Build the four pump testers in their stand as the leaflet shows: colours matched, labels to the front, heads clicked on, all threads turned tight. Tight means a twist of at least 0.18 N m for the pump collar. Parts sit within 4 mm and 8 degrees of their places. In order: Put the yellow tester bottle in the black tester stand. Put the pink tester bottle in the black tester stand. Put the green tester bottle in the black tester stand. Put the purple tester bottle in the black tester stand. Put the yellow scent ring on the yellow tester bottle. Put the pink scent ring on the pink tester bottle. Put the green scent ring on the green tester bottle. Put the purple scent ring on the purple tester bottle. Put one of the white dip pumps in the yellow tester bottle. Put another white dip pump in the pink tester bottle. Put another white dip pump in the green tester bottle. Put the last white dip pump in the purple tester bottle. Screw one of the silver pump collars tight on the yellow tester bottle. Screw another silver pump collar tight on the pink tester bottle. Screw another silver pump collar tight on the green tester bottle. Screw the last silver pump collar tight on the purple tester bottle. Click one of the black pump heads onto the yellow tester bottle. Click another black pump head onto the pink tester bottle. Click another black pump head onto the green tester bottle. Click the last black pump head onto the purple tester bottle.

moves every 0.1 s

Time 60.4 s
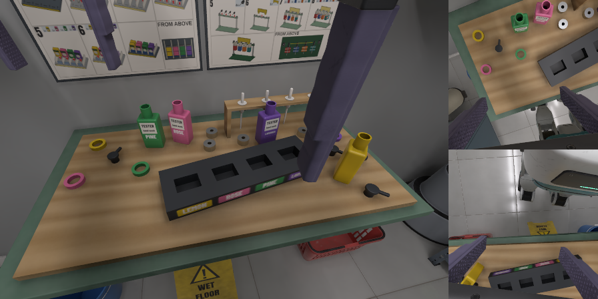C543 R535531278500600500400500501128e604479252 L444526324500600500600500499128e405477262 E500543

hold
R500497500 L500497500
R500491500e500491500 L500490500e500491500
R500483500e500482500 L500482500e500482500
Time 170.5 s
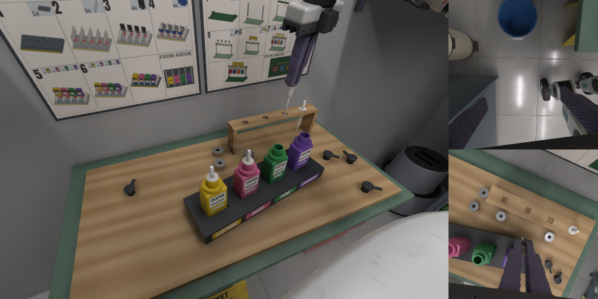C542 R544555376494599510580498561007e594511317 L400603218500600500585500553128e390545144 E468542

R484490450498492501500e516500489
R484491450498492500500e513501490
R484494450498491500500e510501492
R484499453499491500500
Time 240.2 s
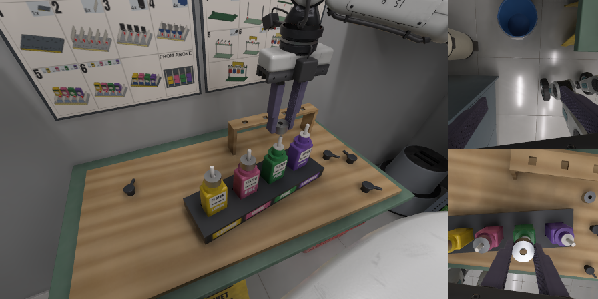C542 R534571347500600500593500536035e599516315 L400602218500600500585500553128e390545144 E468542

R505516496499490499500e506504497
R501516499499494500500
R500509500
hold
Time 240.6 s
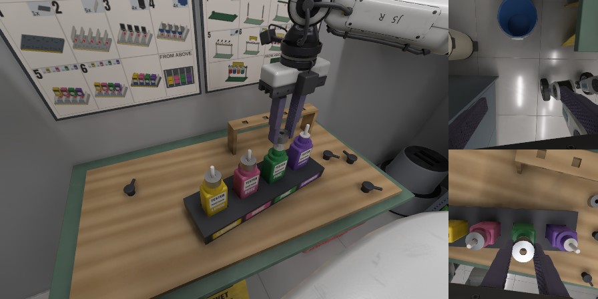C542 R534576346500600499590500543035e601518314 L400603218500600500585500553128e390545144 E468542

R500500500
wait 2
R500502500
R500504500
R500506500
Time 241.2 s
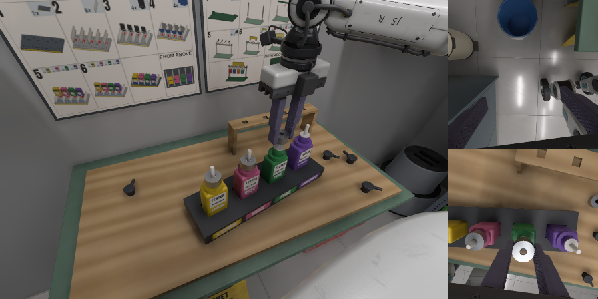C542 R534577346500600499590500543035e601518314 L400603218500600500585500553128e390545144 E468542

R500506500
R500506500
R500505500
R500505500
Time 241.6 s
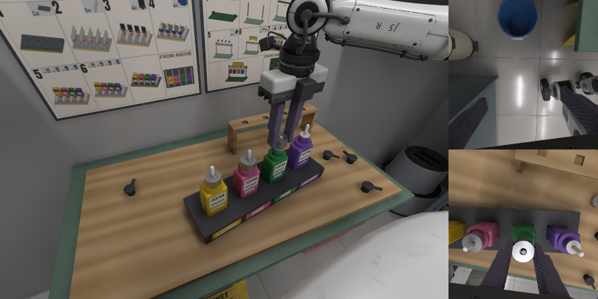C542 R534579346500600499590500543035e601519314 L400603218500600500585500553128e390545144 E468542

R500506500
R500506500
R500506500
R500505500
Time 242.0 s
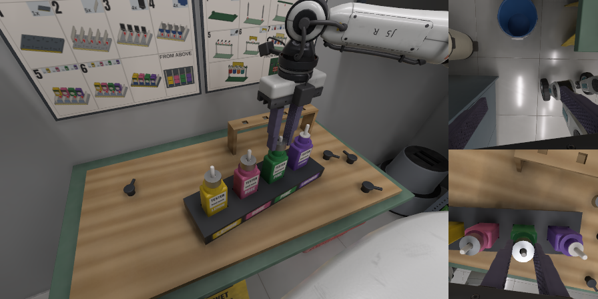C542 R534582346500600499590500543035e602520314 L400603218500600500585500553128e390545144 E468542

R500505500
R500505500
R500505500
R500504500
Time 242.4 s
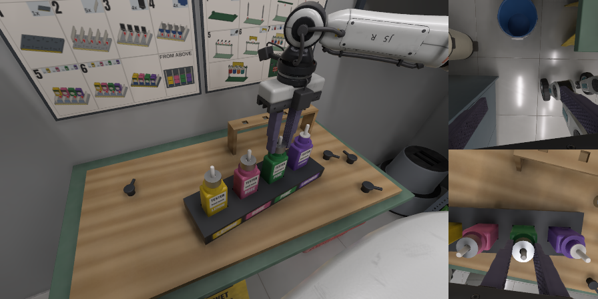C542 R534584346500600499590500543035e602520314 L400603218500600500585500553128e390545144 E468542

hold
hold
R500502500500520500500
R500502500501540500500
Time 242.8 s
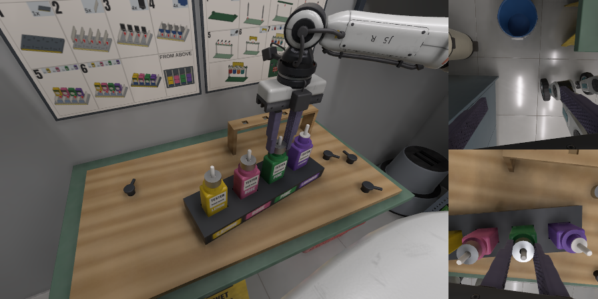C542 R534584346500600500595500532035e602521314 L400603218500600500585500553128e390545144 E468542

R500502500500547500500e501498499
R500502501500548500500
R500502501500548500500
R500502500500547500500
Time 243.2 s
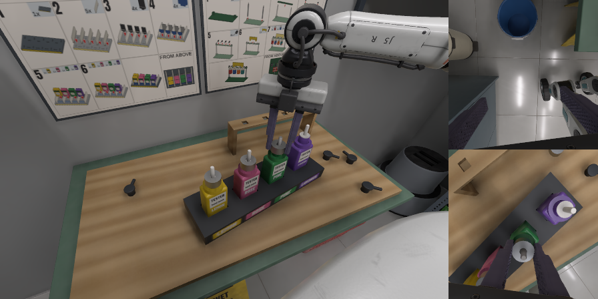C542 R534585346500600500589500453035e602521314 L400603218500600500585500553128e390545144 E468542

R500502500500548500500e500497499
R500502500500548500500
R500502500500548500500
R500502500500548500500
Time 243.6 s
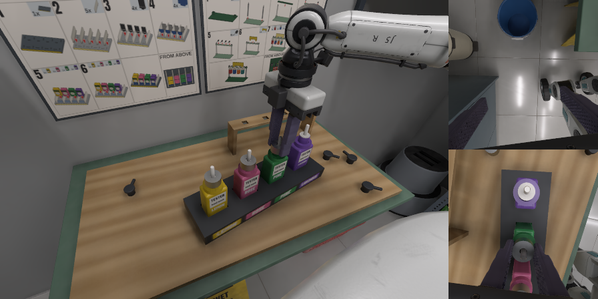C542 R534585346500600500535500406035e602520314 L400603218500600500585500553128e390545144 E468542

R500502501500547500500
R500502501500544500510e498496500
R500502501500528500509
R500502500500510500500
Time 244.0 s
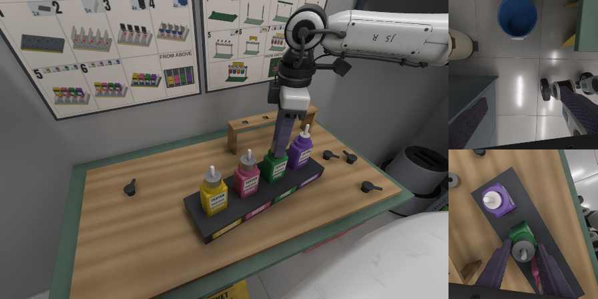C542 R534585346500600500485500401045e602519314 L400603218500600500585500553128e390545144 E468542

R500501500
R500499500500496500500
R500499500500477500500
R500500500500456500500
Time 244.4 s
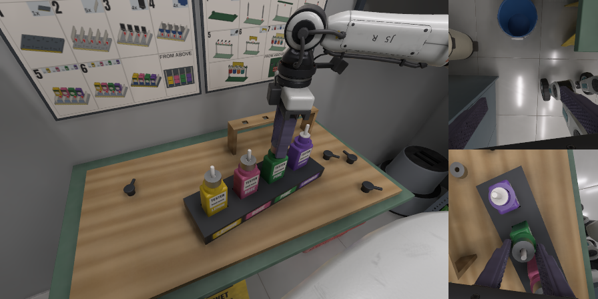C542 R534585346500600500500500400044e602519314 L400602218500600500585500553128e390545144 E468542

R500500501500447500500
R500500500500446500500e500500500
R500500500500446500500
R500500500500446500500
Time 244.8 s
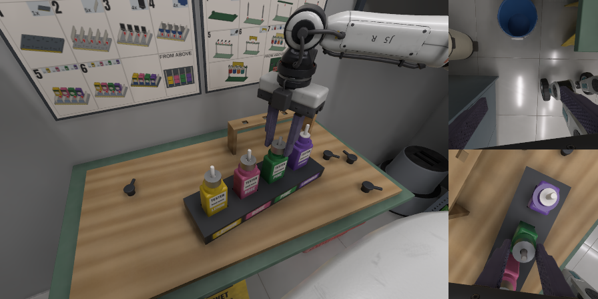C542 R534585346500600500580500439044e602520314 L400602218500600500585500553128e390545144 E468542

R500501500500446500500
R500500500500445500500e500500500
R500500500500445500500
R500499500500446501500
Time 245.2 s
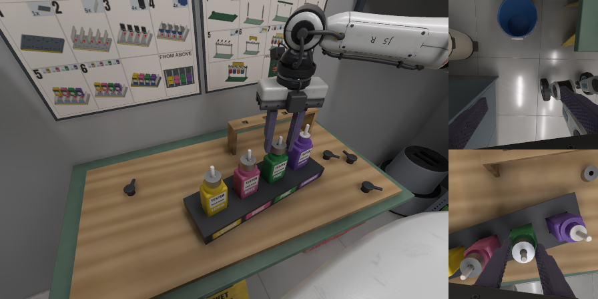C542 R534585346500600500598500518044e602521314 L400603218500600500585500553128e390545144 E468542

R501500500499446500500
R500500500500446500500e500500500
R499500500500446500500
R499500500500445500500
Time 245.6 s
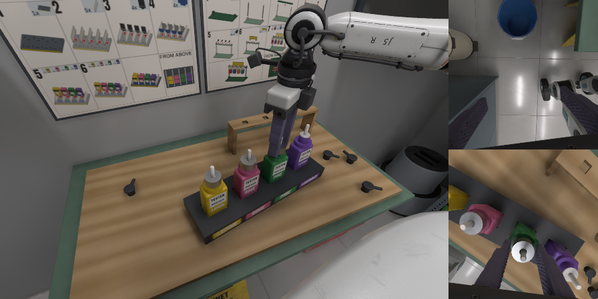C542 R534585346500600500553500585044e602521314 L400603218500600500585500553128e390545144 E468542

R500501500500445500500e500500500
R501500500500446501500
R500499500500446501500
R500500500500446500500
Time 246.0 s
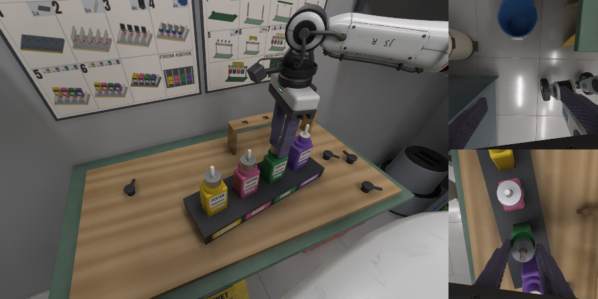C542 R534585346500600500473500596044e602522314 L400603218500600500585500553128e390545144 E468542

R500501500500446499500e498498501
R500500500499445500500
R500499500499445500500
R500500500500446500500
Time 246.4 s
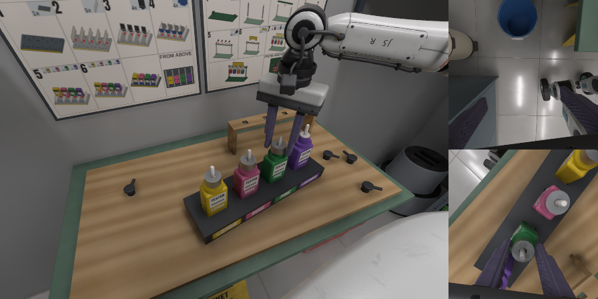C542 R534585346500600499416500553044e602522314 L400603218500600500585500553128e390545144 E468542

R500501500500446500500e500500500
R500500500500446500500
R500499500500445500500
R500500500500445500500
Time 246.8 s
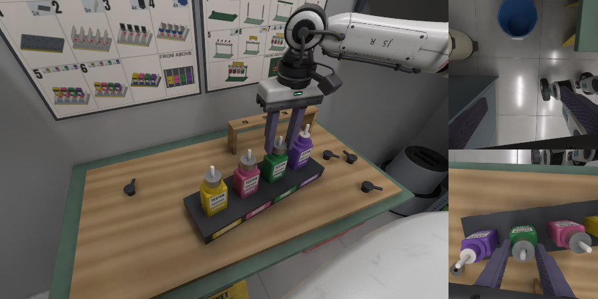C542 R534585346500600500404500473044e602523315 L400602218500600500585500553128e390545144 E468542

R500501500500446500500e500500500
R500500500500450500500
R500500500500469500500
R500500500500489500500
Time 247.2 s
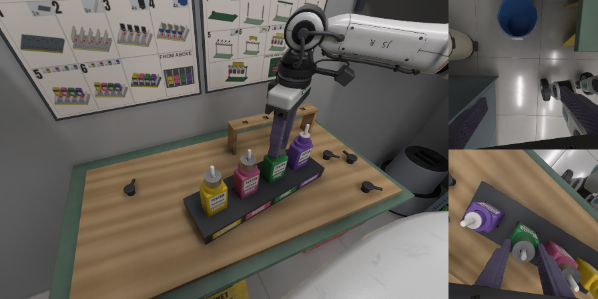C542 R534585346500600500442500419044e602523315 L400603218500600500585500553128e390545144 E468542

hold
R500500500500500500477
hold
hold
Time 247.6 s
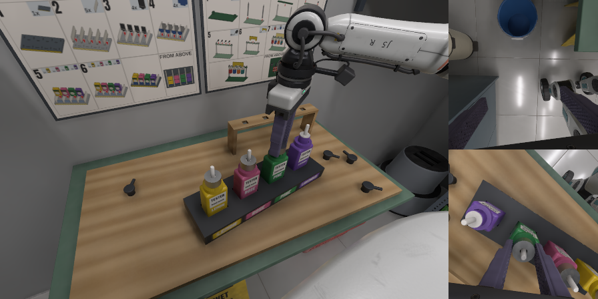C542 R534585346500600500443500418037e602524315 L400603218500600500585500553128e390545144 E468542

hold
hold
hold
R500500500500524500500
R500500500500547500500e501498499
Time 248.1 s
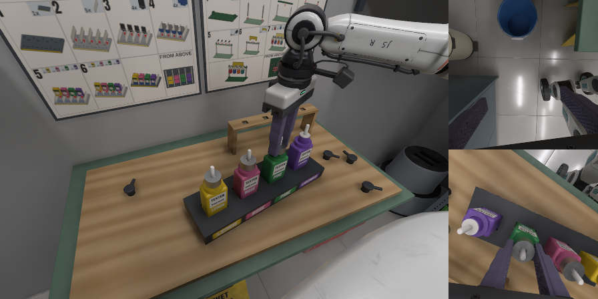C542 R534585346500600500425500434035e602524315 L400603218500600500585500553128e390545144 E468542

R500500500500554500500
R500500500500554500500
R500501500500554500500e500496499
R500500500500554500500
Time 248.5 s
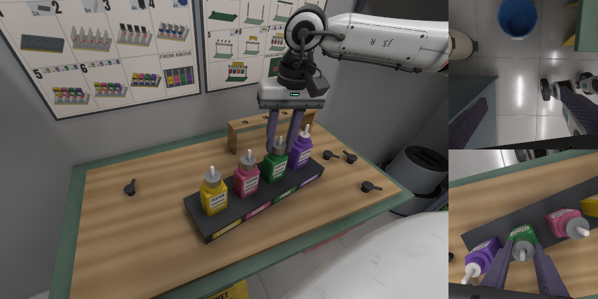C542 R534585346500600500401500511035e602522314 L400603218500600500585500553128e390545144 E468542

R500500500500554500500
R500501500500555500500
R500500500500555500500
R500500500500554500500
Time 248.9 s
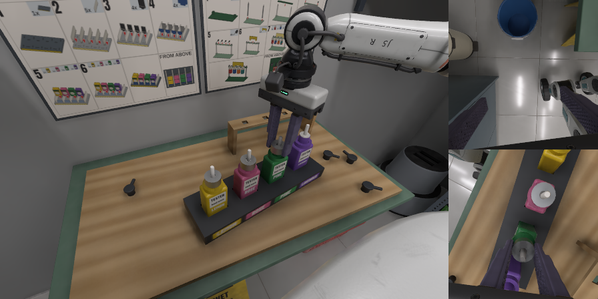C542 R534585346500600500441500581035e602522314 L400602218500600500585500553128e390545144 E468542

R500500500500554500500e500496499
R500500500500555500500
R500500500501555500500
R500501500500554500500
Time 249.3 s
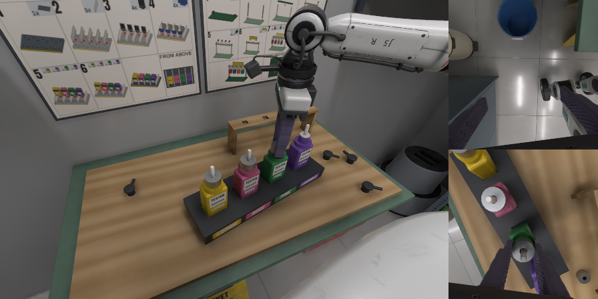C542 R534585346500600500520500598035e602522314 L400602218500600500585500553128e390545144 E468542

R500500501500554500500
R500500501500555499500e499496500
R500501500500555499500
R500501500501554500500
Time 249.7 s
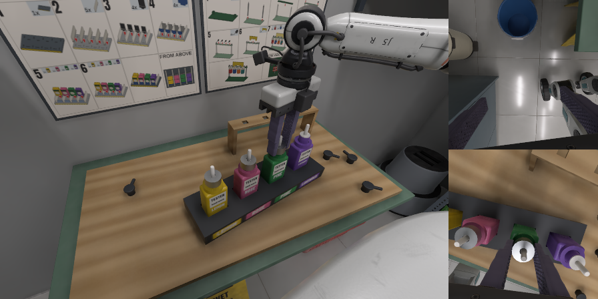C542 R534585346500600499586500551035e602521314 L400602218500600500585500553128e390545144 E468542

R500501500501554500500e500497499
R500500500500555500500
R500500501500555500500
R500500500500554500500
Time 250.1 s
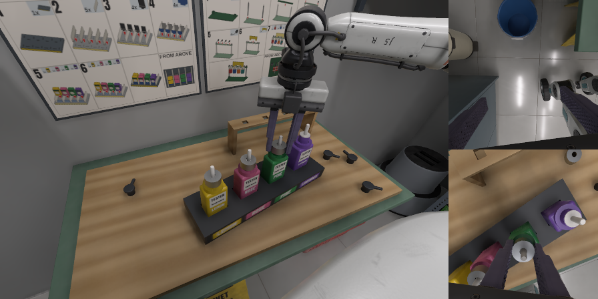C542 R534585346500600500596500470035e602520314 L400602218500600500585500553128e390545144 E468542

R500501500500554500500
R500501500500554499500e499496500
R500500500500555499500
R500500500500555500500
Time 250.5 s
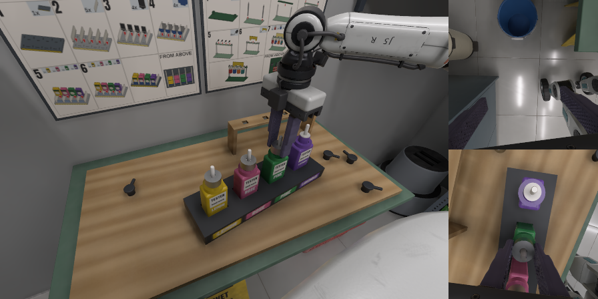C542 R534585346500600500542500409035e602520314 L400602218500600500585500553128e390545144 E468542

R500501500500554500500e500496499
R500500500500551500510
R500500500500532500508
hold
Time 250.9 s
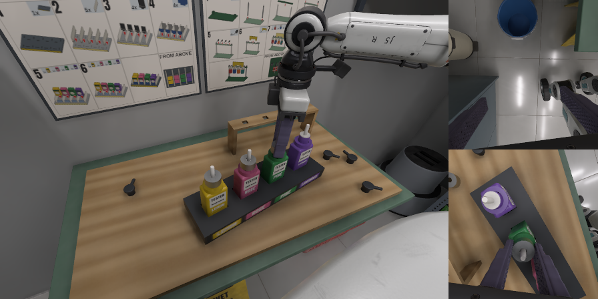C542 R534585346500600500485500401037e602519314 L400602218500600500585500553128e390545144 E468542

hold
R500500500500496500500
R500500500500477500500
R500500500500456500500
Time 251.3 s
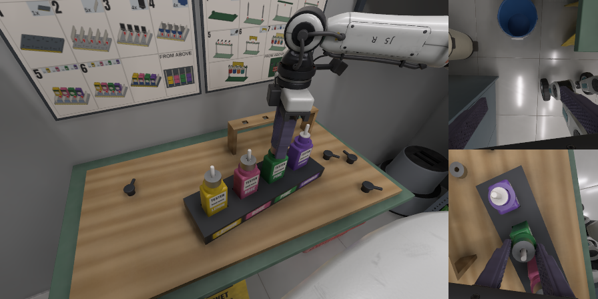C542 R534585346500600500500500400043e602519314 L400602218500600500585500553128e390545144 E468542

R500500500500447500500
R500500500500446500500e500500500
R500500500500446500500
R500500500500446500500
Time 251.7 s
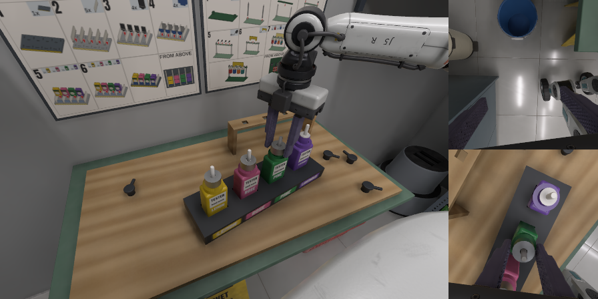C542 R534585346500600500579500439043e602520314 L400603218500600500585500553128e390545144 E468542

R500501500500446500500
R500500501500445500500e500500500
R500500500500445500500
R500499500500446500500
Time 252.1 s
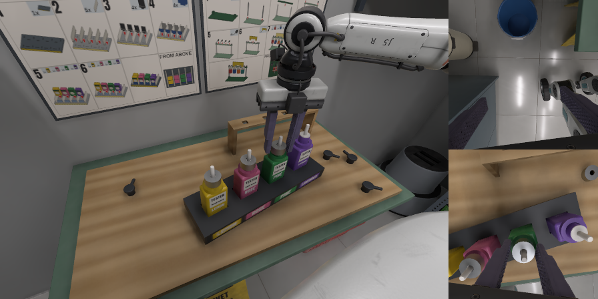C542 R534585346500600500600500508043e602521314 L400602218500600500585500553128e390545144 E468542

R501500500500446500500
R500500500500445500500e500499500
R500501500499445500500
R499500500500446500500
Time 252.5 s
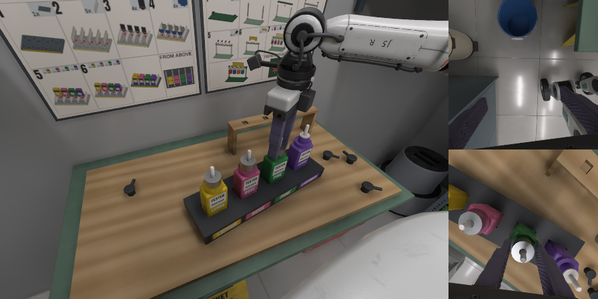C542 R534586346500600500553500585043e602521314 L400603218500600500585500553128e390545144 E468542

R500500500500446500500
R500500500500446500500e500501500
R500500500499446500500
R500500500499445500500
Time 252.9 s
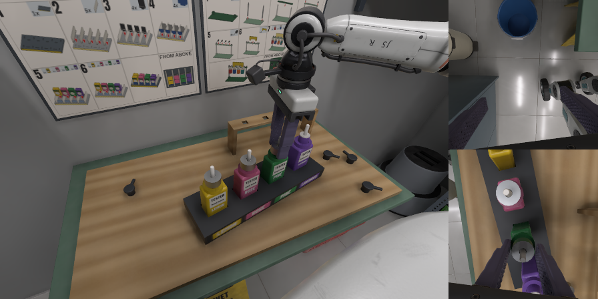C542 R534586346500600500483500599043e602522314 L400603218500600500585500553128e390545144 E468542

R500500500500445500500e501499499
R500500500500446501500
R499499500500446500500
R500500500500446500500
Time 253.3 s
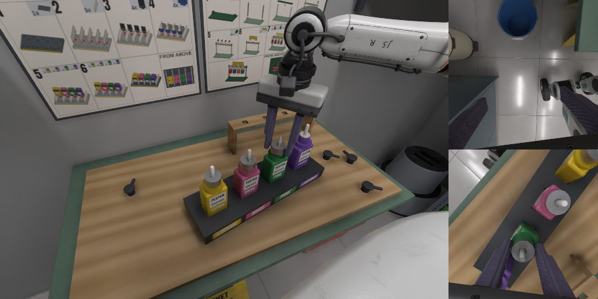C542 R534585346500600500410500545043e602522314 L400602218500600500585500553128e390545144 E468542

R500500500500445500500e500500500
R501501500500445500500
R500500500500446500500
R500500500500446500500
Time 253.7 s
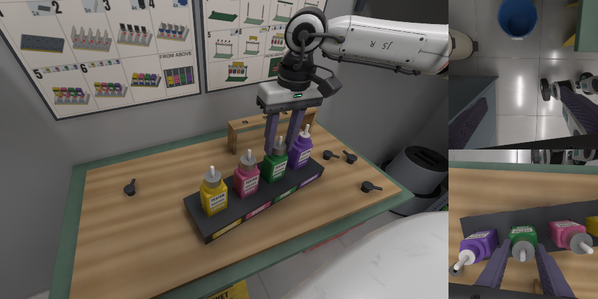C542 R534586346500600500407500464043e602523314 L400602218500600500585500553128e390545144 E468542

R500500500500446500500e499497500
R500500500500450500500
R500499500500469500500
R500500500500489499500
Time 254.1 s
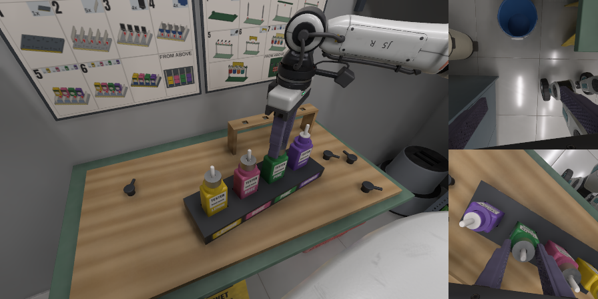C542 R534586346500600500443500418043e602523314 L400603218500600500585500553128e390545144 E468542

R500500500
R500500500500500500477
hold
hold
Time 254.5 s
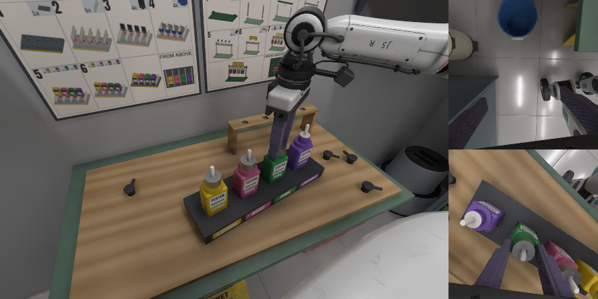C542 R534586346500600500443500418043e602523314 L400603218500600500585500553128e390545144 E468542

hold
hold
hold
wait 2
R500500500500522500500
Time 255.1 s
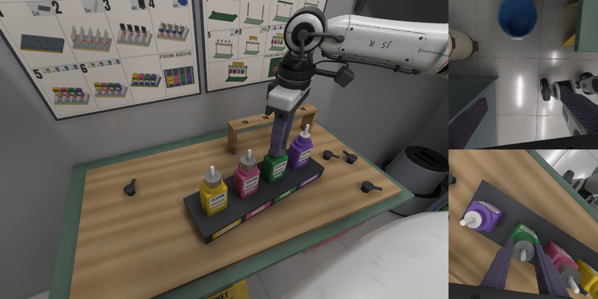C542 R534586346500600500443500418035e602523314 L400603218500600500585500553128e390545144 E468542

R500501500500543500500
R500501500500550500500
R500501500500551500500
R500501500500551500500e501498499
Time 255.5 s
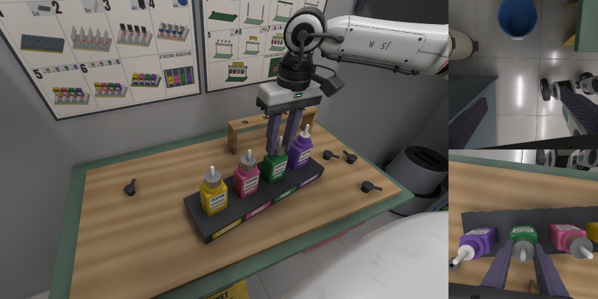C542 R534586346500600500403500475035e602523315 L400603218500600500585500553128e390545144 E468542

R500501500500551500500
R500500500500551500500
R500500500500551500500
R500501500500550500500e500496499
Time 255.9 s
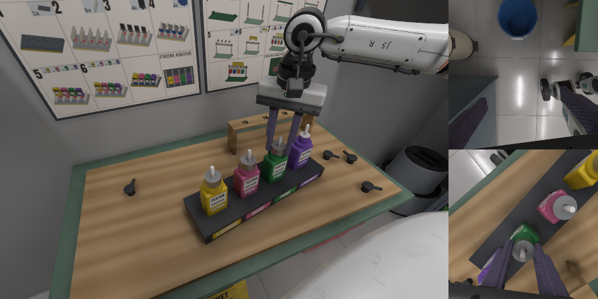C542 R534586346500600500414500550035e602523315 L400603218500600500585500553128e390545144 E468542

R500501500500550500500
R500500500500551500500
R500501500500551500500
R500501500500551500500
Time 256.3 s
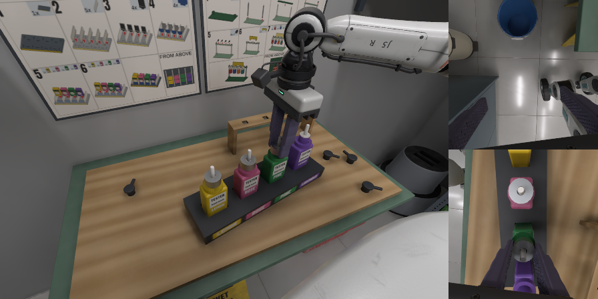C542 R534586346500600500473500596035e602522314 L400603218500600500585500553128e390545144 E468542

R500501500500551500500e500496499
R500501500500551500500
R500501500500551500500
R500501500500551500500
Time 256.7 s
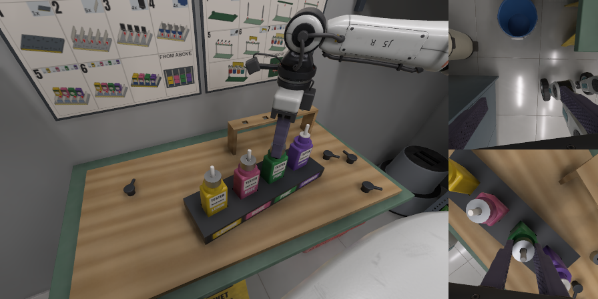C542 R535586346500600500540500592035e602522314 L400603218500600500585500553128e390545144 E468542

R500501501500551500500
R500501501500551499500e500498500
R500501501500551499500
R500501500501550500500
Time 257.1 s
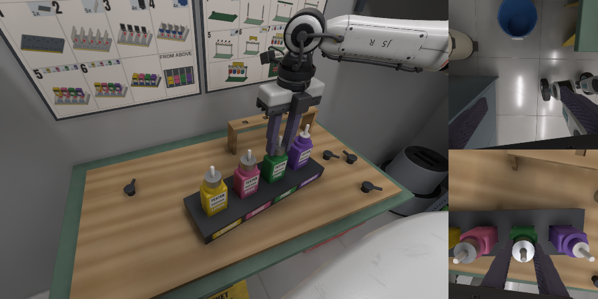C542 R534586346500600499596500528035e602521314 L400603218500600500585500553128e390545144 E468542

R500501500501550500500e500497499
R500501501500551500500
R500500501500551500500
R500501501500551500500
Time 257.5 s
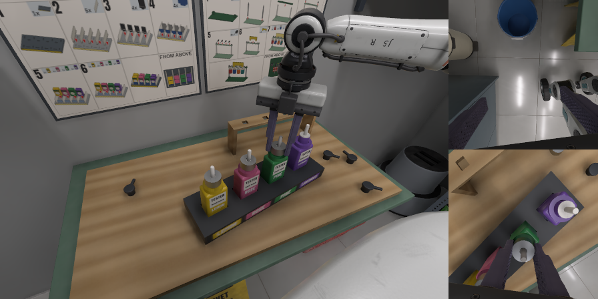C542 R534586346500600500592500462035e602521314 L400603218500600500585500553128e390545144 E468542

R500501500500551500500e499497500
R500501500500551499500
R500501501500549500500
R500501500500533500500
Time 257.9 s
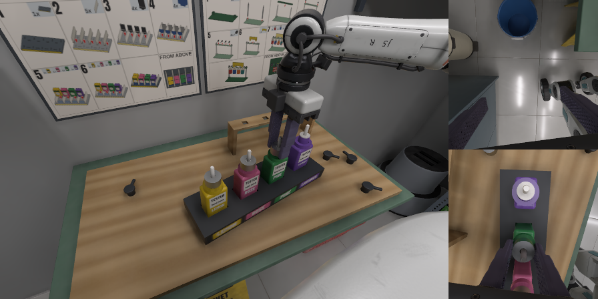C542 R534586346500600500542500409036e602520314 L400603218500600500585500553128e390545144 E468542

hold
R500500500
hold
R500500500500503500500
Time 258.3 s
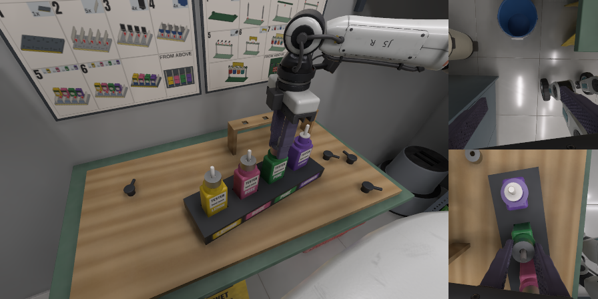C542 R534586346500600500523500403036e602520314 L400603218500600500585500553128e390545144 E468542

R500500500500515500500
R500500500500526500500
R500500501500519500500
hold
